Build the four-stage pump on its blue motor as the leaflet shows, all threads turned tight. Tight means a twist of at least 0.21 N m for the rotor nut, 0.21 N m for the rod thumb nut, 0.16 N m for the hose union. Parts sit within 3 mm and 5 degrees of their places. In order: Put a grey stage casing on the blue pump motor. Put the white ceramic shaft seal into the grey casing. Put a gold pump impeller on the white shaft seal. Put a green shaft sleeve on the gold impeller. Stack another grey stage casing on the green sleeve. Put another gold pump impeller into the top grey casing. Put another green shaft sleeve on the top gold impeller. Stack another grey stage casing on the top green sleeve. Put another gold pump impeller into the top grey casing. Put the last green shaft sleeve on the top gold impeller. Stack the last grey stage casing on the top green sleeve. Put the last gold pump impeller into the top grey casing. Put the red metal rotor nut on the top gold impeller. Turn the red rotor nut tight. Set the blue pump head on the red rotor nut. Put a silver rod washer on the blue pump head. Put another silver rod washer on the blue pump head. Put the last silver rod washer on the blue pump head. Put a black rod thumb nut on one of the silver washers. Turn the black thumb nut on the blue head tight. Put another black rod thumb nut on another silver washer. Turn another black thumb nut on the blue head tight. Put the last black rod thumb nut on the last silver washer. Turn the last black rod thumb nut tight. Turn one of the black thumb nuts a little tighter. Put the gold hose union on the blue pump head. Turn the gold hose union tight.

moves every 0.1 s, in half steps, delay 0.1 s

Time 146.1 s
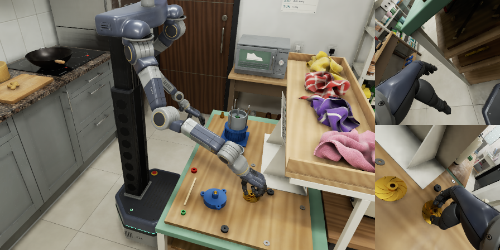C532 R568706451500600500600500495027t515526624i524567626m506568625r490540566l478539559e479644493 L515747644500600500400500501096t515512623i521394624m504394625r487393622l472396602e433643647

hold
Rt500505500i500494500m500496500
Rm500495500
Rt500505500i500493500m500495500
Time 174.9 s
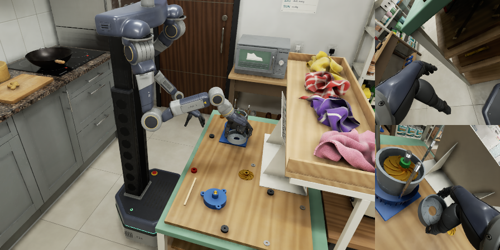C532 R561681523500600496600500505086t515498625i524599626m506599625r490542556l478542551e463659515 L515747644500600500400500501096t515512623i521394624m504394625r487393622l472396602e433643647

R502392517502492501500
R502394523502490501500
R502398532500486500500
R503408547500484500500
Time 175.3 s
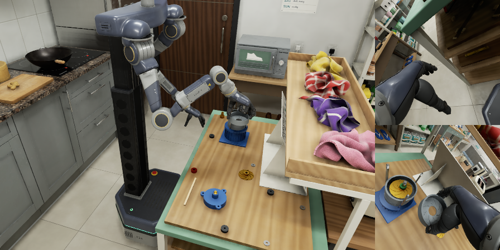C532 R562654528501600497599500513086t515498625i524599626m506599625r490542556l478542551e479651506 L515747644500600500400500501096t515512623i521394624m504394625r487393622l472396602e433643647

R508434566500486500500e565460486
R511468588500486500500
R511494594500486500500
R510508586500490500500
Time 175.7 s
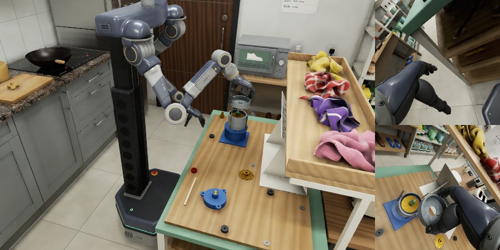C532 R564646546501600497597500524086t515498625i524599626m506599625r490542556l478542551e491645506 L515747644500600500400500501096t515512623i521394624m504394625r487393622l472396602e433643647

R506516562500494500500
R501520534501496498500
R498518512
hold
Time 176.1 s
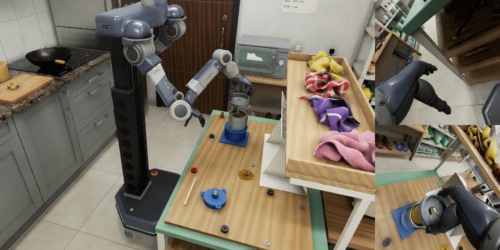C532 R566650555501600497596500527086t515498625i524599626m506599625r490542556l478542551e492646510 L515747644500600500400500501096t515512623i521394624m504394625r487393622l472396602e433643647

hold
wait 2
R499500502
R497504503
R497508503
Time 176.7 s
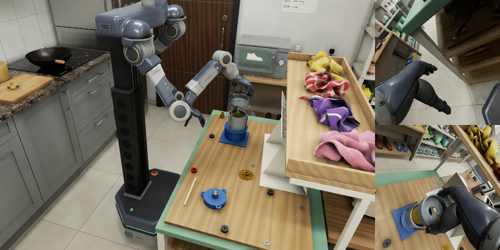C532 R566650555501600497596500527086t515498625i524599626m506599625r490542556l478542551e492646510 L515747644500600500400500501096t515512623i521394624m504394625r487393622l472396602e433643647

R499510502
R498512499
R498514499
R497514500
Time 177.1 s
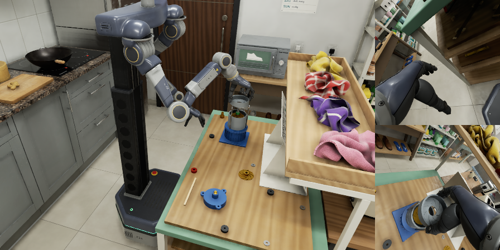C532 R566653555501600497596500527086t515498625i524599626m506599625r490542556l478542551e490647511 L515747644500600500400500501096t515512623i521394624m504394625r487393622l472396602e433643647

R497516500
R498526499
R498536499
R499542502
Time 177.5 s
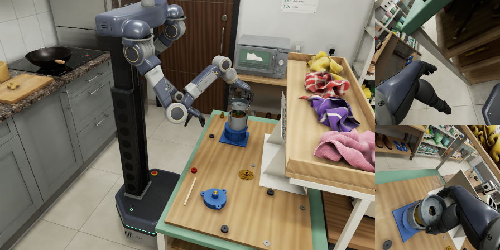C532 R566658555501600497596500527086t515498625i524599626m506599625r490542556l478542551e487650511 L515747644500600500400500501096t515512623i521394624m504394625r487393622l472396602e433643647

R499542502
R497530500
R498518499t501511501i499494501m500495500r500501500
Rt500504500i500498500m500498500r500501500
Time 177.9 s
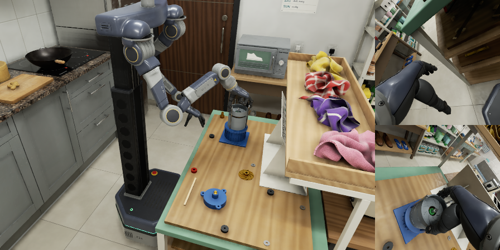C532 R566666555501600497596500527086t515498625i524599626m506599625r490542556l478542551e483652513 L515747644500600500400500501096t515512623i521394624m504394625r487393622l472396602e433643647

R497500500t500499500i500501500m500501500r500499500
R497498500t500498500i500502500m500502500r500499500
Rt500497500i500501500m500504500
Rt500497500i500504499m500504500
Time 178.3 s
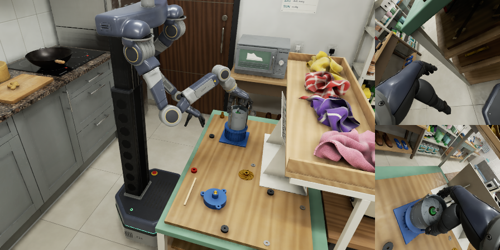C532 R566667555501600497596500527092t515495624i524601625m506602625r490542556l478542551e483653513 L515747644500600500400500501096t515512623i521394624m504394625r487393622l472396602e433643647

Rt500493499m500505500r500500503l500498503
Rr500499504
Rt500496499i500502500r500499507l501498506
Rl501499503
Rt500499500r500499504
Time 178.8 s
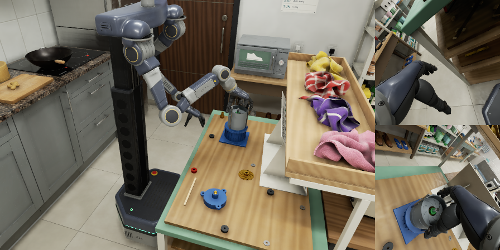C532 R566667555501600497596500527096t515488623i524606624m506606625r490541562l478540555e483653513 L515747644500600500400500501096t515512623i521394624m504394625r487393622l472396602e433643647

Rr500500502l500500502
Rr500500502
Rr500500502
Rl500500502
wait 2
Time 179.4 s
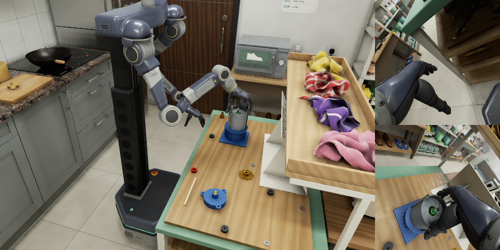C532 R566667555501600497596500527096t515488623i524604625m506606625r490540566l478539559e483653513 L515747644500600500400500501096t515512623i521394624m504394625r487393622l472396602e433643647

R497484500
R497468500l501500500
R498444499e533476485
R499430494t500506502i500496501m500496500
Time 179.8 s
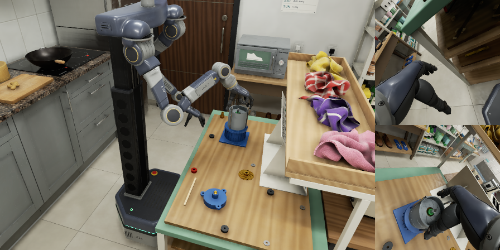C532 R566662555501600497596500527096t515488623i524604625m506606625r490540566l479539559e484652512 L515747644500600500400500501096t515512623i521394624m504394625r487393622l472396602e433643647

R500436472t500514502i500488501m500488500
R500454446t500513501m500488500
R500472418502502501500t500510500m500488500
R501492400i500494499m500488500
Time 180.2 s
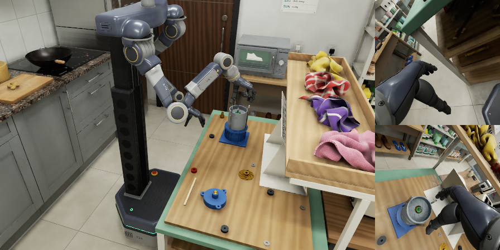C532 R567650544501600497596500527077t515501626i524592626m506593625r490540566l479539559e489646506 L515747644500600500400500501096t515512623i521394624m504394625r487393622l472396602e433643647

R501522400502502501500i500491499m500488500
R500550408t500502498i500490500m500488500
R501566413500502500500t500508499i500489500m500488500
R503570417501504498500t500511500i500488500m500488500
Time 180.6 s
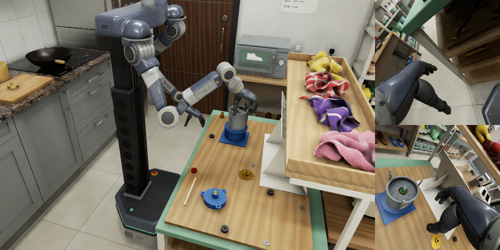C532 R567657525500600498597500526061t515505625i524582626m506580625r490540566l479539559e482649503 L515747644500600500400500501096t515512623i521394624m504394625r487393622l472396602e433643647

R502572419t500511500i500488500m500493500
R500572420500502500500t500511500i500494500m500495500e465510495
R500572420500502500500t500510500i500495500m500497500
R502574419500502500500t500500499m500498500
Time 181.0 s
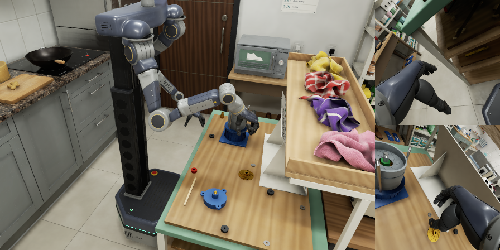C532 R568675505500600499597500524035t515520624i524570626m506569625r490540566l479539559e472653503 L515747644500600500400500501096t515512623i521394624m504394625r487393622l472396602e433643647

R502572419500502500500t500504499i500495499m500496499r500500499l500500499
R502570419500502500500t500504500i500499500m500499500r499500500l500499500
R502568424500502500500t500504501r499500500
R500562436500502500500t500503500r500500501l500500501
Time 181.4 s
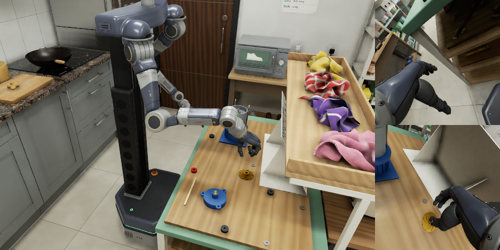C532 R569691487499600500597501522028t515524624i524567625m506567625r490540566l479539559e471652501 L515747644500600500400500501096t515512623i521394624m504394625r487393622l472396602e433643647

R499548460t500504499i500498499m500498499r501500500l500501500
R499534486t500502500i500501500m500501500l500501500
R498516499i500501500m500501500
R499504502l500499500
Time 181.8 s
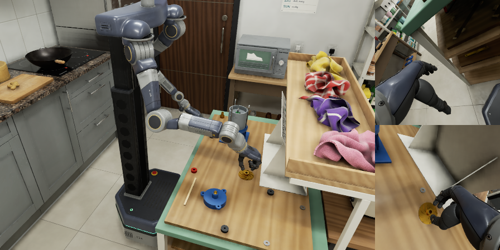C532 R569700482499600500598501522026t515526624i524567625m506568625r491540566l479540559e472651500 L515747644500600500400500501096t515512623i521394624m504394625r487393622l472396602e433643647

R499498502
hold
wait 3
R499498504
hold
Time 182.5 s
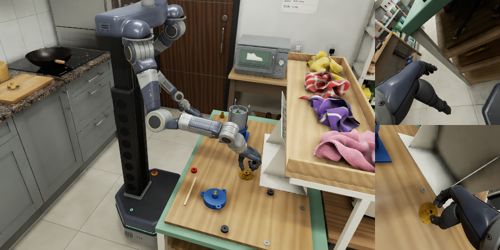C532 R569699482500600500598500522027t515526624i524568625m506568625r491540566l478539559e472651500 L515747644500600500400500501096t515512623i521394624m504394625r487393622l472396602e433643647

hold
hold
R498504499
R498512499501502498500
R499520502
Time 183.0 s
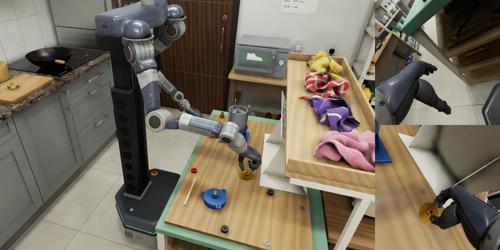C532 R569700482500600500598500522027t515526624i524568625m506568625r491540566l478539559e472652500 L515747644500600500400500501096t515512623i521394624m504394625r487393622l472396602e433643647

R497524503
R497520500
R497516500
R499508502
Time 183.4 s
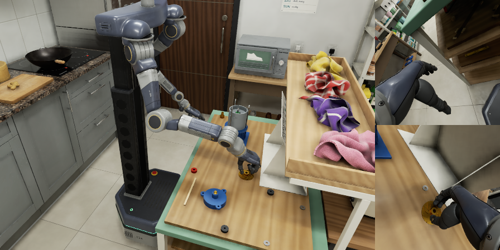C532 R569705482500600501598500521027t515526624i524568625m506568625r491540566l478539559e472652501 L515747644500600500400500501096t515512623i521394624m504394625r487393622l472396602e433643647

hold
hold
Rt500505500i500496500m500496500
Ri500495500m500495500
Rt500505500i500495500
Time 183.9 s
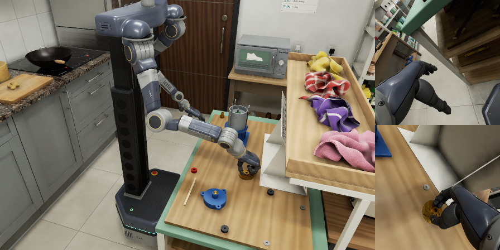C532 R569706482500600501598500521023t515528625i524566625m506566625r491540566l478539559e472652501 L515747644500600500400500501096t515512623i521394624m504394625r487393622l472396602e433643647

Rt500505500i500495500m500495500
Rt500505500i500495500m500495500
Rt500503500i500499500m500495500
Rt500504498i499498499m500499499
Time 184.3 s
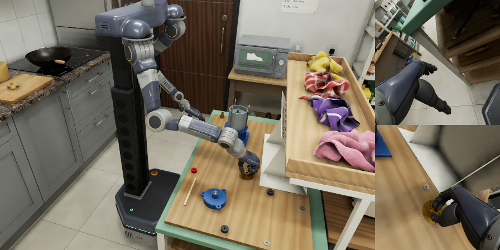C532 R569706482500600500598500521015t515531625i524561626m506561626r491540566l478539559e472652501 L515747644500600500400500501096t515512623i521394624m504394625r487393622l472396602e433643647

Rt500509497i499497498m500498498r499500497l501501498
hold
Ri500496499m500496499r500500497l501501497
Rt501508498r500500497
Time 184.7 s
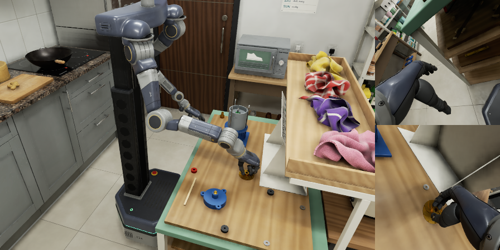C532 R569706482500600501598500521014t515532624i524561625m506562625r490540563l479540558e472652501 L515747644500600500400500501096t515512623i521394624m504394625r487393622l472396602e433643647

hold
Rr500500497l500500498
hold
hold
R499486502i499496499r500501498l500501498
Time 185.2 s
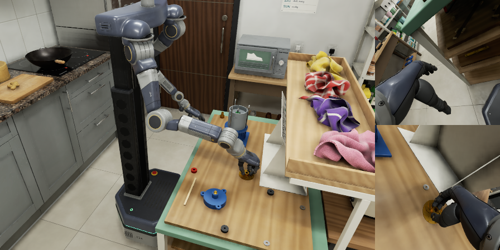C532 R569706482500600500598500521014t515532624i524561625m506561626r490540560l479540554e472652501 L515747644500600500400500501096t515512623i521394624m504394625r487393622l472396602e433643647

R499468502
R498440506
R497418516m500496498r500501499l500501499
R498410537e496498492
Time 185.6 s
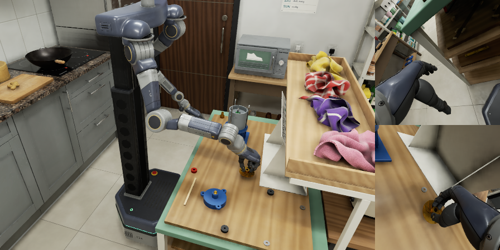C532 R569697483500600500598500521014t515532624i524561625m506561626r490541558l478541553e471652501 L515747644500600500400500501096t515512623i521394624m504394625r487393622l472396602e433643647

R496414559500498500500
R496422574
R496428581499496502500
R496430584
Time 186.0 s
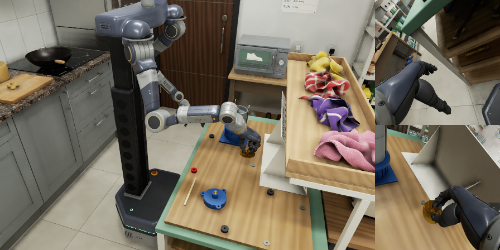C532 R568679496500600500598500522014t515532624i524561625m506561625r490542558l478542552e472652501 L515747644500600500400500501096t515512623i521394624m504394625r487393622l472396602e433643647

R496430584500498500500
R494430583500498500500
R494430583500498500500
R494430583500498500500
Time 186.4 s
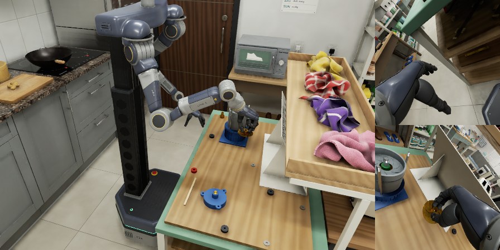C532 R567664515500600499597500524014t515532624i524561625m506561625r490542558l478542552e477651502 L515747644500600500400500501096t515512623i521394624m504394625r487393622l472396602e433643647

R496430584500496500500
R496434587e550472499
R495442589500498500500e552470503
R494460593500498500500
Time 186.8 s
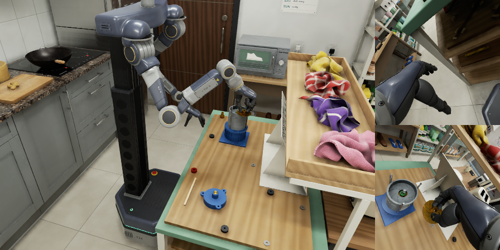C532 R567649534500600499597500526014t515532624i524561625m506561625r490542558l478542552e488645503 L515747644500600500400500501096t515512623i521394624m504394625r487393622l472396602e433643647

R493482597500498500500
R496506581500498500500
R495528557500498500500
R495542532
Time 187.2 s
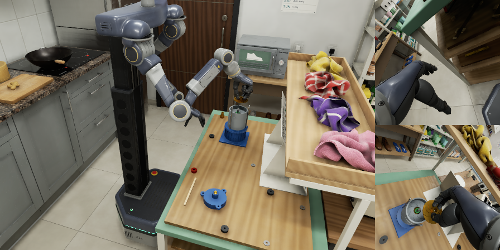C532 R566646551500600498596500527014t515532624i524561625m506561625r490542558l478542552e493644507 L515747644500600500400500501096t515512623i521394624m504394625r487393622l472396602e433643647

R497546513
R497542503
R498532499
R498516499
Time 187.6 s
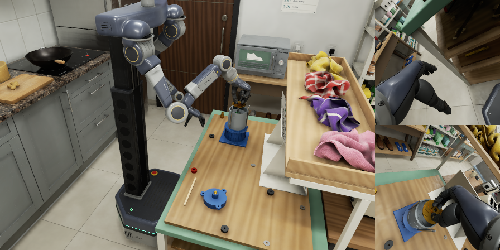C532 R566657555500600499596500527014t515532624i524561625m506561625r490542558l478542552e488649511 L515747644500600500400500501096t515512623i521394624m504394625r487393622l472396602e433643647

hold
R497498500
hold
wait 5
R497504497
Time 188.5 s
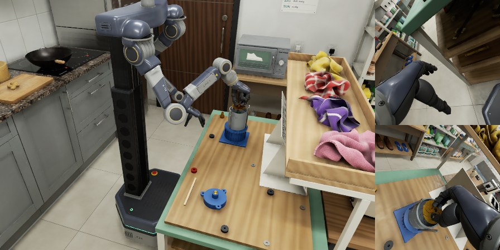C532 R566658555500600499596500527014t515532624i524561625m506561625r490542558l478542552e487649511 L515747644500600500400500501096t515512623i521394624m504394625r487393622l472396602e433643647

R497510497
R498514499
R499514502
R497520500t502508498r499501500
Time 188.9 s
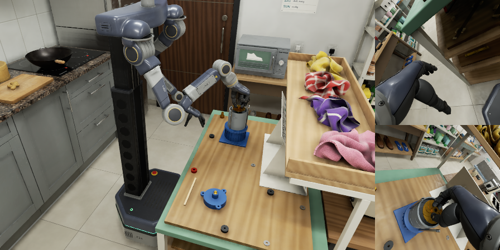C532 R566661555500600499596500527014t515532624i524561625m506561625r490542558l478542552e486650511 L515747644500600500400500501096t515512623i521394624m504394625r487393622l472396602e433643647

R498524499
R498522499
R498514499t501506499i499497500m500497499
R497506500t500502500i500499500m500499500
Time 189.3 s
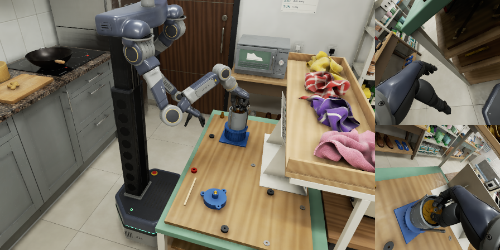C532 R566666555500600499596500527014t516532624i524561626m507561625r490542558l478542552e483652512 L515747644500600500400500501096t515512623i521394624m504394625r487393622l472396602e433643647

Rt500499500i500501500m500501500
R497500500t500498500i500502500m500502500
Rt500497500i500503500m500504500
Rt500496500i500504500m500505500
Rt499495500i500506500r500500502l500499502
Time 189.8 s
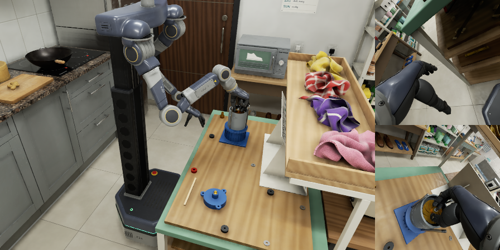C532 R566666555500600499596500527019t516530625i524563626m507564625r490542558l478542552e483652512 L515747644500600500400500501096t515512623i521394624m504394625r487393622l472396602e433643647

Rt499495500i500506500r500501504l501498505
Rt499496499i500505499m500501500r500498506l500499504
Rt499497499l500500503
Rt499499500i500501500r500500502l500500502
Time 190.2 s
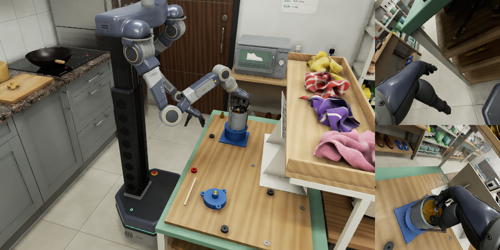C532 R566666555500600499596500527029t515524624i524570625m507567625r490541563l478540556e483652512 L515747644500600500400500501096t515512623i521394624m504394625r487393622l472396602e433643647

Rt500501501i500498501r500500502
hold
Rt500504499i500499499m500499499l501499501
Rt501508498i499497499m500497499r500500498l501500499
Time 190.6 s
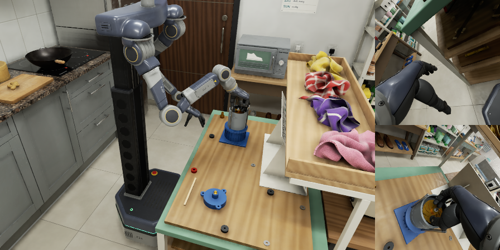C532 R566666555500600499596500527028t515525625i524568626m507567625r490541565l478540558e483652512 L515747644500600500400500501096t515512623i521394624m504394625r487393622l472396602e433643647

R497498500t500505499i500498500m500499500r500500497l501500498
R497484500t500498501i500500501m500501501r500499501l500500501
R497470500r500500502
R497476500i500501500r500500502l500500502
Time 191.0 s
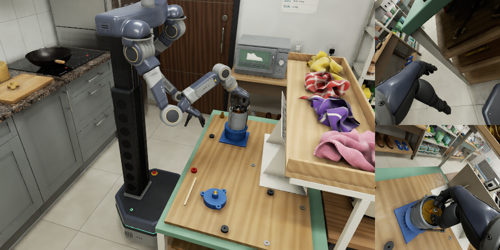C532 R566664555500600499596500527024t515528624i524567626m507567625r490540564l479539558e483652512 L515747644500600500400500501096t515512623i521394624m504394625r487393622l472396602e433643647

R498490499m500501500r500500501
Rl501500501
hold
R497490500
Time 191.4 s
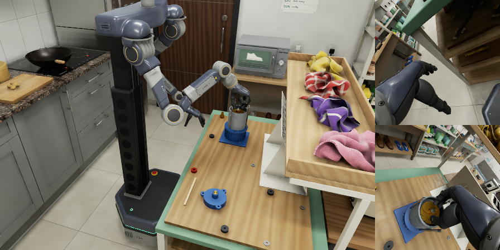C532 R566662555500600499596500527027t515526625i524568625m507568626r490540566l479539560e485651511 L515747644500600500400500501096t515512623i521394624m504394625r487393622l472396602e433643647

R498460499
R492440491t500497500i500503500m500503500
R476446473
R458462453500502500500
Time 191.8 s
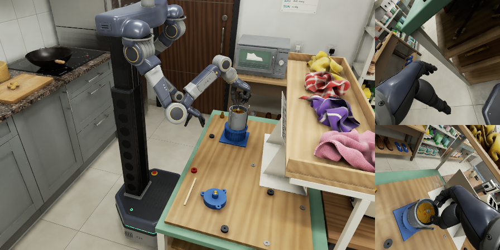C532 R565654553500600498596500527030t515525625i524569625m507569626r490540566l479539560e488648510 L515747644500600500400500501096t515512623i521394624m504394625r487393622l472396602e433643647

R442474432
R433488420
R432514419502502501500
R435538421
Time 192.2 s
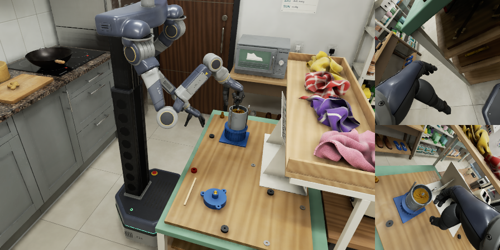C532 R551651536501600499597500526033t515523625i524571626m507571626r490540566l479539560e475654508 L515747644500600500400500501096t515512623i521394624m504394625r487393622l472396602e433643647

R438554427
R442564432499502502500
R443566433
R443566433500502500500
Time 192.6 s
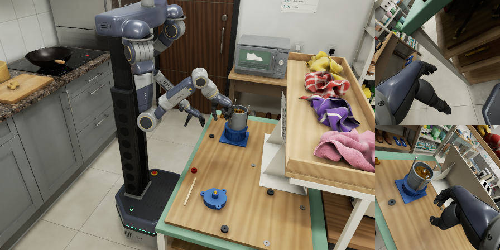C532 R539662522500600500597500525033t515523625i524571626m507571626r490540566l479539560e459660516 L515747644500600500400500501096t515512623i521394624m504394625r487393622l472396602e433643647

R443566433500502500500
R443566433
R443566433499502502500
R445568432
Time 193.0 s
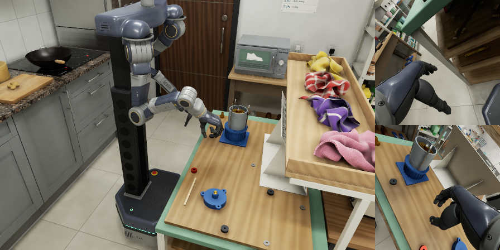C532 R525679506500600500597500523033t515523625i524571626m507571626r490540566l479539560e447663537 L515747644500600500400500501096t515512623i521394624m504394625r487393622l472396602e433643647

R445568432
R443566433
R448562440500502500500
R458554450
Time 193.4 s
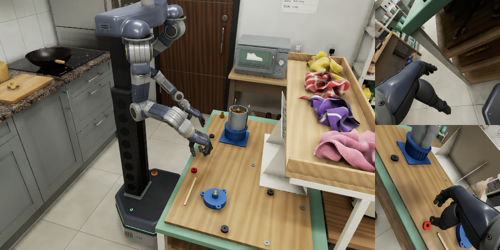C532 R513693491500600501598499522033t515523625i524571626m507571626r490540566l479539560e447663542 L515747644500600500400500501096t515512623i521394624m504394625r487393622l472396602e433643647

R476544470
R490530490
R498514499
hold
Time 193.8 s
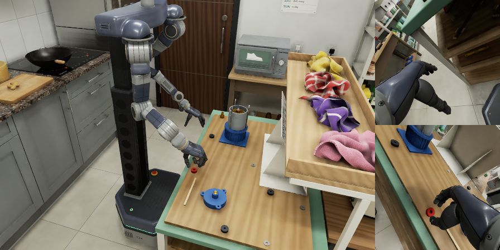C532 R510700487500600500598500521033t515523625i524571626m507571626r490540566l479539560e447663542 L515747644500600500400500501096t515512623i521394624m504394625r487393622l472396602e433643647

hold
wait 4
R502500501
hold
hold
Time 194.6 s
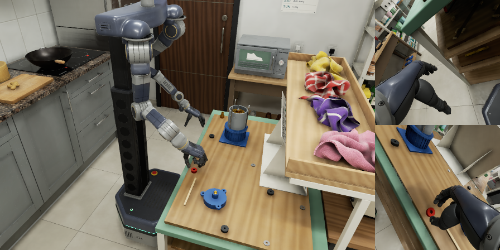C532 R510700487500600500598500522033t515523625i524571626m507571626r490540566l479539560e447663542 L515747644500600500400500501096t515512623i521394624m504394625r487393622l472396602e433643647

R497506500
R497514500
R500520500
R500524500
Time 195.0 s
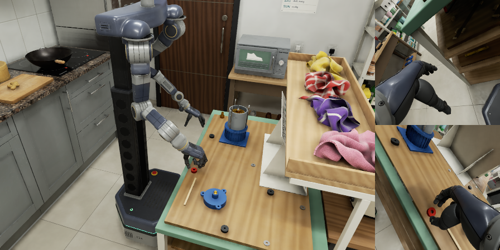C532 R510703487500600500598500522033t515523625i524571626m507571626r490540566l479539560e447663543 L515747644500600500400500501096t515512623i521394624m504394625r487393622l472396602e433643647

R500522500
R498516499
R497508500
hold
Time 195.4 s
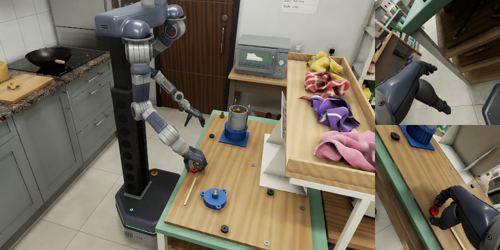C532 R510707487500600500598500522033t515523625i524571626m507571626r490540566l479539560e447662543 L515747644500600500400500501096t515512623i521394624m504394625r487393622l472396602e433643647

hold
Rt500506500i500495500m500495500
Rt500507500m500494500
Ri500494500m500494500
